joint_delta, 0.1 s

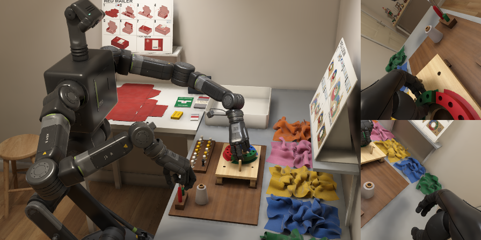R joints 34 67 -22 114 64 -75 22, 456 -351 210, 0 0 -100, 98 18 0, 30, tips 15 24 124, 23 69 126, 6 69 125, -10 40 66, -21 39 59. L joints 74 20 -81 59 98 -51 -62, 606 42 88, 25 2 -97, -7 100 1, 17, tips 14 -31 124, 23 -63 125, 6 -62 125, -10 -43 56, -22 -42 51. Torso joints 332. Base. Camera 767 -1459 1039, -23 86 -46, 97 23 -5

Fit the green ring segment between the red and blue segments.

R500500500500500500500499t500500500m500499500r500500500l499500500 L496503501502500502496486t501480493i499509497m500510496r500500500l500500500 B500500500
